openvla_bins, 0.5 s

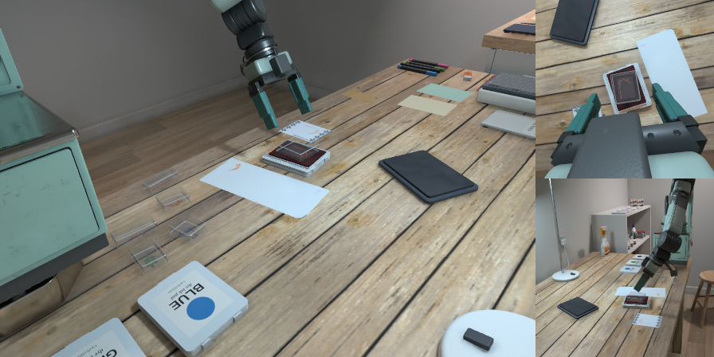R 44 -133 803, 41 90 13, -71 40 -58, 94. Camera 1186, -4 -84 -54

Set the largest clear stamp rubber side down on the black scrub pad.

140 163 140 128 128 128 255
